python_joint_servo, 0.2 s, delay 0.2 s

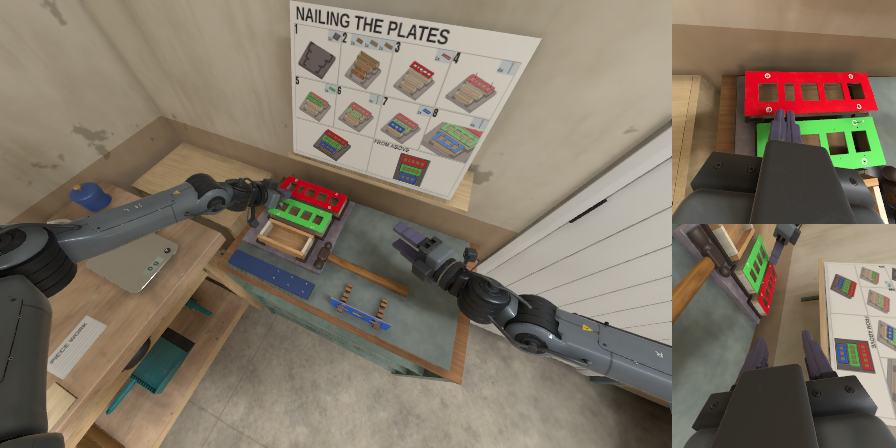R joints 92 62 -125 126 18 -19 -14, 520 -107 231, 70 67 -26, 19 18 96, 50. L joints 85 48 -107 82 -22 -5 94, 701 246 117, 64 -35 -69, -47 -88 0, 2. Torso joints 387. Base. Head 8 58. Camera 228 10 726, 53 7 -85, 14 -99 0
right.servo_j([1.600, 1.086, -2.174, 2.200, 0.310, -0.330, -0.247])
right.gripper.move(0.050)
left.servo_j([1.478, 0.832, -1.867, 1.432, -0.391, -0.089, 1.641])
left.gripper.move(0.002)
torso.move(0.387)
base.move(0.000, 0.000, 0.000)
head.move(0.139, 1.011)

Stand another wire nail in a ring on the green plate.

right.servo_j([1.600, 1.088, -2.175, 2.201, 0.310, -0.330, -0.248])
left.servo_j([1.470, 0.827, -1.869, 1.427, -0.396, -0.092, 1.639])
left.gripper.move(0.000)
